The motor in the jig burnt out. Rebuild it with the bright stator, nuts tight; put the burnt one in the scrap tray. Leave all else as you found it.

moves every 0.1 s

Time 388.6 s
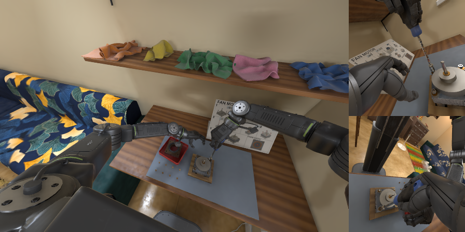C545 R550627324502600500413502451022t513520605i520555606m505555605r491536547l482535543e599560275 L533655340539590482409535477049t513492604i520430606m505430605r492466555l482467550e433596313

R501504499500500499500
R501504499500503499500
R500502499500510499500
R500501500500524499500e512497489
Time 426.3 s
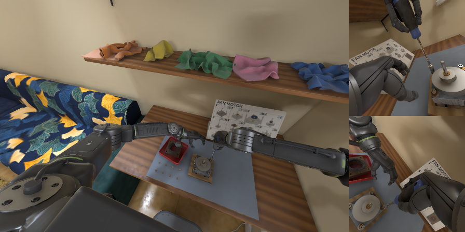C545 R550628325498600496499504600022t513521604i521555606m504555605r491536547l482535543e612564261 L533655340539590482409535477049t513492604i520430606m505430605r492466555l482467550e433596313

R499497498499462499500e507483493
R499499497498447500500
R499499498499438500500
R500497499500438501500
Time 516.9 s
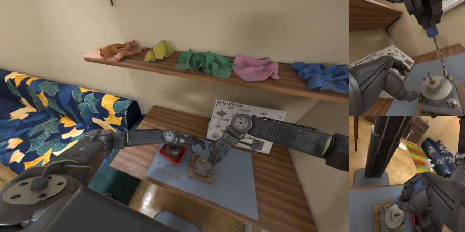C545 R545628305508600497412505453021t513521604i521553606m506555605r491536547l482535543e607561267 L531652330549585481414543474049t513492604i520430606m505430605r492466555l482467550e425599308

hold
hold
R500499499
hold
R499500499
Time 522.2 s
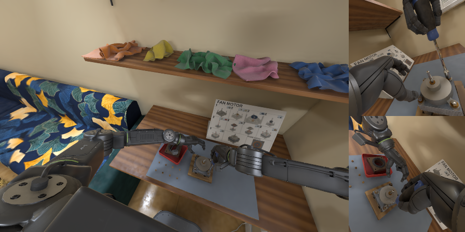C545 R544629307494600494497506600021t512521604i521554606m506556605r491536547l482535543e615568253 L531652330548586481414543474049t513492604i520430606m505430605r492466555l482467550e425599309

R499493500502513500500e496502506
R499493499501493500500t502509498m499494498
R499495498500478500500
R499497498499460499500
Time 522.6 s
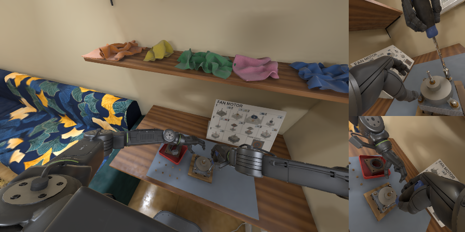C545 R543628307494600495490505599021t513521604i521553606m505555605r491536547l482535543e615568254 L531652330548585481414543474049t513492604i520430606m505430605r492466555l482467550e425599309

R499499497499444499500e510471490
R499499497500436500500
R500498498500435502500e499461507 Le501501499
R501497500500437502500
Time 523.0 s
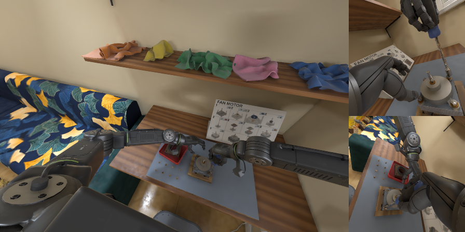C545 R543628305501600490428507569021t513521604i521553606m505555605r491536547l482535543e617559252 L531652330548586481414543474049t513492604i520430606m505430605r492466555l482467550e425599309

R500496501501437502500
R500497501501435502500
R499497499500431502500
R499498498499430502500e477517532
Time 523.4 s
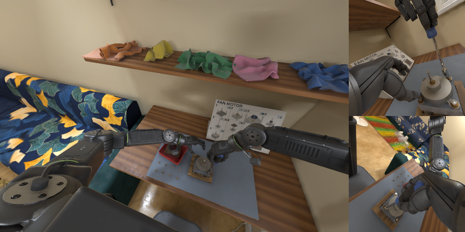C545 R544628306507600494400507504021t513521604i521553606m505555605r491536547l482535543e614558258 L531652330548586481414543474049t513492604i520430606m505430605r492466555l482467550e425600308

R498497497498438502500e474509534
R498498498498451502500e475502531
R498498498499469501500t500510498
hold
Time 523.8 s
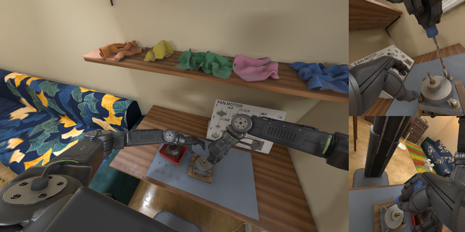C545 R544628305507600496411505454021t513521604i521553606m505555605r491536547l482535543e607560267 L531652330548585481414543474049t513492604i520430606m505430605r492466555l482467550e425600308

hold
hold
hold
hold
R501500499
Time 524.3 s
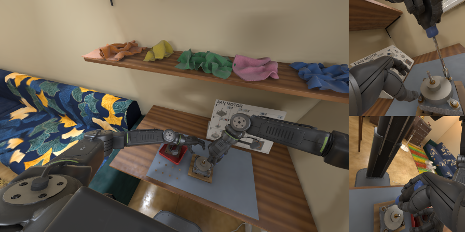C545 R544628305508600497413505451021t513521604i521553606m505555605r491536547l482535543e606560268 L531652330548585481414543474049t513492604i520430606m505430605r492466555l482467550e425600308

R501502499
R501504499500500499500
R501504499500502499500
R500503499500508500500
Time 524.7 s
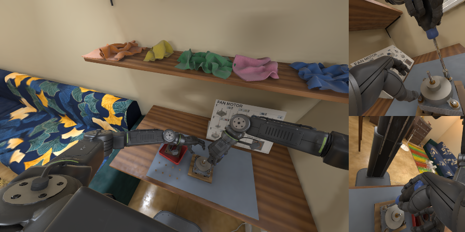C545 R545629306508600496412506452021t513521604i521553606m505555605r491536547l482535543e606560268 L531652330548585481414543474049t513492604i520430606m505430605r492466555l482467550e425600308

R500502499500518500500
R499502499500538500500e517496480
R499502500500556500500
R500502500501566500500e523483470
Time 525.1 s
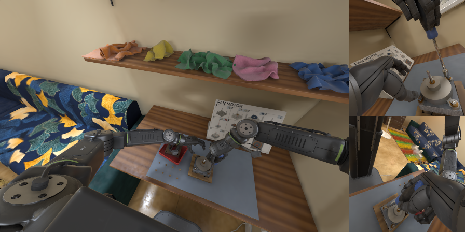C545 R544629306507600493400507493020t513521604i521553606m505555605r491536547l482535543e610559264 L531652330549585481414543474049t513492604i520430606m505430605r492466555l482467550e425600308

R500502500501568501500
R500502499501565501500e514481479
R498502499500561502500e513505478 Le502500500
R497502499501560502500e512529477
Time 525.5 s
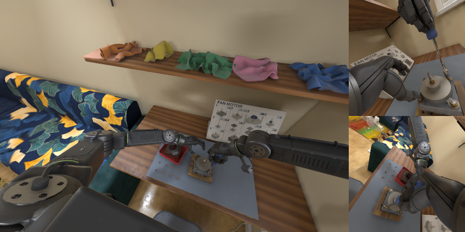C545 R544629306501600490420507560020t513522604i521553606m505556605r491536547l482535543e616554256 L531653330548585481414543474049t513492604i520430606m505430605r492466555l482467550e426600309

R499502500501564501500
R501501501502571500500
R501501502503569500500
R500500502503560501500e487527515
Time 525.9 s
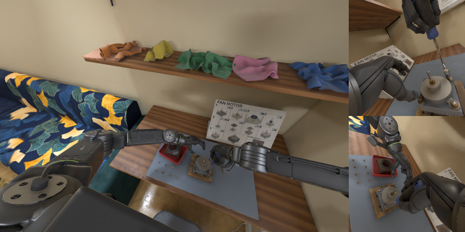C545 R544629307495600493481506598020t513522604i521553606m505556605r491536547l482535543e617566252 L531652330548585482414543474049t513492604i520430606m505430605r492466555l482467550e425600309

R500498502
R500496501502515500500
R499495499501494500500
R499495498500480499500
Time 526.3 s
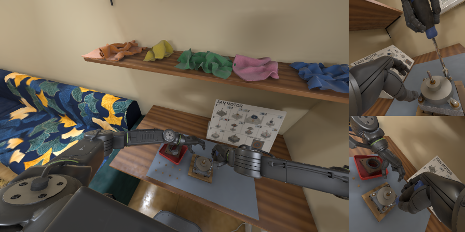C545 R544628307493600495498504600021t513521604i521553606m505555605r491536547l482535543e615569254 L531652330548585481414543474049t513492604i520430606m505430605r492466555l482467550e425599308

R499497497499462500500
R499499497499445500500
R499499497499435500500
R500498498500432501500
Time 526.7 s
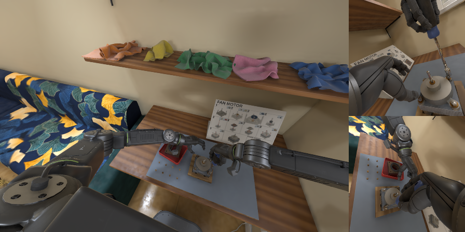C545 R544628306499599490443508582021t513521604i521553606m505555605r491536547l482535543e617563251 L531652330548585481414543474049t513492604i520430606m505430605r492466555l482467550e425599309

R500497500501433502500
R500496501501433502500
R500497500501431502500
R499497498500428502500
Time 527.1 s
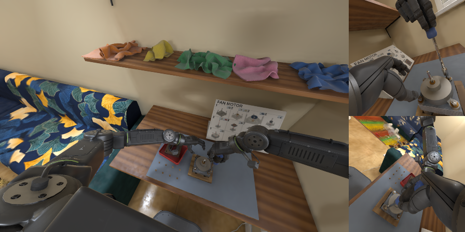C545 R545628306506600492402508521021t513521604i521553606m505555605r491536547l482535543e615559256 L531652330548585481414543474049t513492604i520430606m505430605r492466555l482467550e425599308

R498497497499430503500e475512535
R498497497498439502500
R498498498498454502500
R499500498499473501500
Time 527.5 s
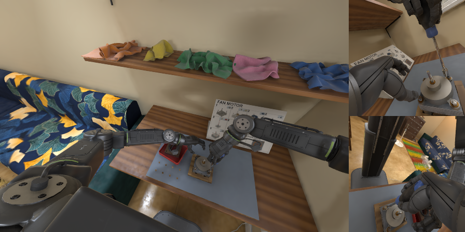C545 R545628305508600496410505458021t513521604i521553606m505555605r491536547l482535543e608562265 L531652330548585481414543474049t513492604i520430606m505430605r492466555l482467550e425599308

R499502498
R500504498e496500504
R500504499500502499500
R500502499500510499500
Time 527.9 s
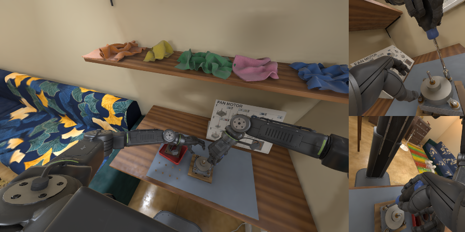C545 R544629306508600496412505453021t513521604i521553606m505555605r491536547l482535543e606563268 L531652330548585481414543474049t513492604i520430606m505430605r492466555l482467550e425600308

R499502499500523499500
R499502500501544500500
R500502500501561500500
R500501500501570500500
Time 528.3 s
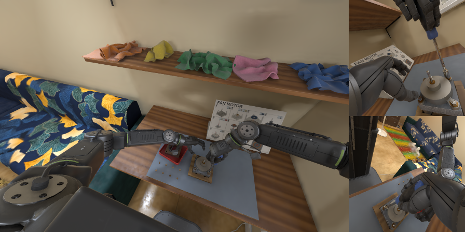C545 R544629306507600493400507499020t513522604i521553606m505556605r491536547l482535543e611562262 L531653330549585481414543474049t513492604i520430606m505430605r492466555l482467550e426600308

R500501500501571501500
R499502500501568501500
R499502499501565502500t500508498i498493498
R499502499501566501500
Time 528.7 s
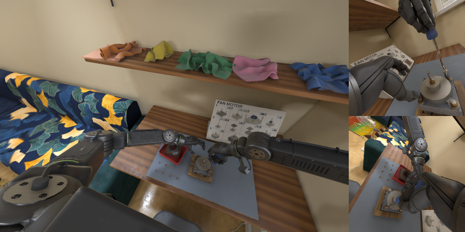C545 R544630306501600490427507568020t513522604i520554606m505556605r491536547l482535543e617559254 L531653330548585481414543474049t513492604i520430606m505430605r492466555l482467550e426600308

R499501500502571501500
R500501502503571501500
R501500503503564501500
R501499502503545501500
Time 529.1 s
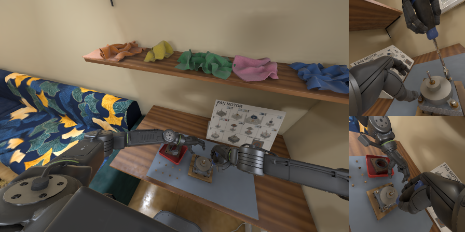C545 R544629307493600494492505600021t512521604i520553606m505556605r491536547l482535543e616568252 L531653330548585481414543474049t513492604i520430606m505430605r492466555l482467550e425600309

R500497501502522500500
R499495499501500499500
R499495498500485499500
R499496497499468499500e509482491
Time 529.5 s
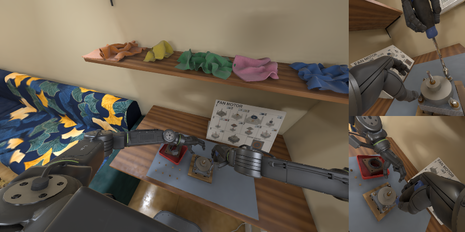C545 R544628307494600495494505600021t512521604i520553606m505555605r491536547l482535543e615570253 L531653330548585481414543474049t513492604i520430606m505430605r492466555l482467550e425600308

R499498497499450500500e509473491
R499499497499437500500
R500498498500433501500e502460505
R500497500501435502500
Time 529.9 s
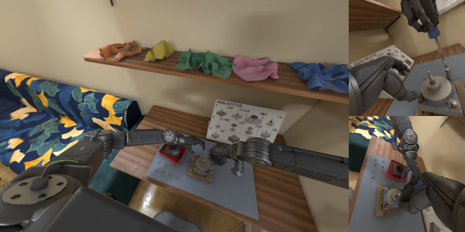C545 R544629305500599490433508574021t512521604i520553606m505555605r491536547l482535543e617560252 L531652330548586481414543474049t513492604i520430606m505430605r492466555l482467550e425599309

R501496501501436502500
R500496501500436502500
R499497499500432502500t500510498i500496499
R499497498499428502500e476516534
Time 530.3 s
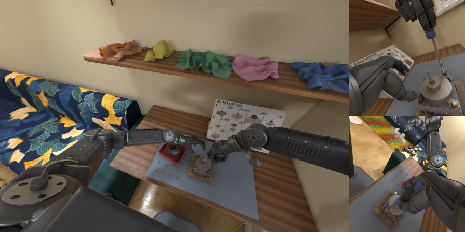C545 R545628306507600493401508510020t512521604i520552606m505555605r491536547l482535543e614558257 L531652330548586481414543474049t513492604i520430606m505430605r492466555l482467550e425599309

R499498497499434502500e474508535
R498498498498446502500
R498498498499465501500
R499498498499481500500
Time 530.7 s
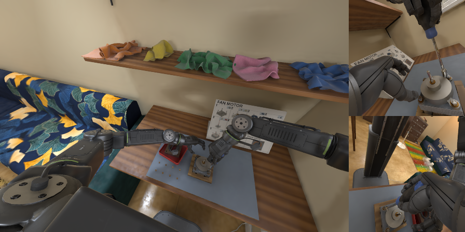C545 R545628305508600496411505455020t512521604i521552606m505555605r491536547l482535543e607561267 L531652330548585481414543474049t513492604i520430606m505430605r492466555l482467550e425599308

hold
hold
hold
hold
R499501499499500500500
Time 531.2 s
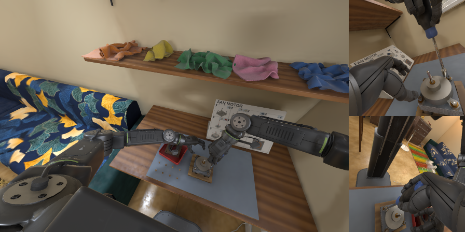C545 R545628305509600496413506451020t512521604i521552606m505555605r491536547l482535543e606561268 L531652330548585481414543474049t513492604i520430606m505430605r492466555l482467550e425599308

R498502499
R498503498498500500500
R499504498499502500500
R499503499500508500500
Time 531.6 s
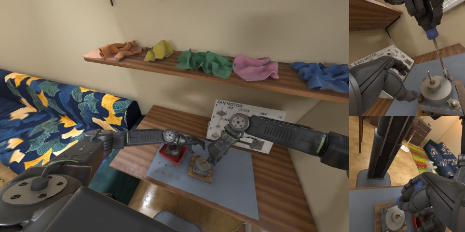C545 R544629305509599494413505452020t512521604i520552605m505555605r491536547l482535543e605561269 L531652330548585481414543474049t513492604i520430606m505430605r492466555l482467550e425599308

R499502499500518500500e508499491
R499502499500538500500
R500502500500557500500e523489472
R500502500501567500500
